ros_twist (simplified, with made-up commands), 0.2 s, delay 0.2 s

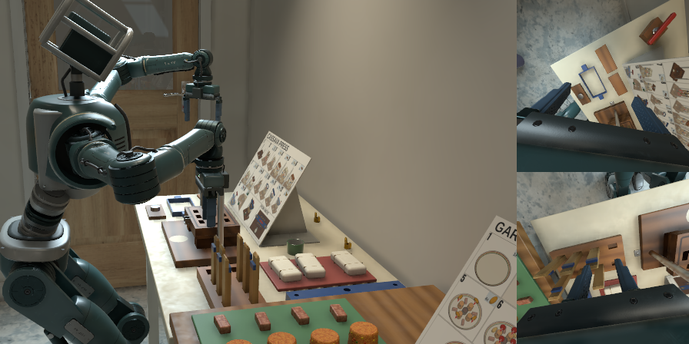R 320 -299 184, 0 1 -100, 1 100 1, 42. L 440 383 306, 0 0 -100, 77 -64 0, 110. Base. Camera 39 -1617 658, 28 92 -26, 96 -28 3

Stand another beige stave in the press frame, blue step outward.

right_twist: {linear: {x: 0.002, y: -0.011, z: -0.002}, angular: {x: 0.00, y: 0.00, z: 0.00}}
right_gripper: {position: 0.042}
left_twist: {linear: {x: 0.000, y: 0.000, z: 0.000}, angular: {x: 0.00, y: 0.00, z: 0.00}}
left_gripper: {position: 0.110}
cmd_vel: {linear: {x: 0.000, y: 0.000}, angular: {z: 0.00}}
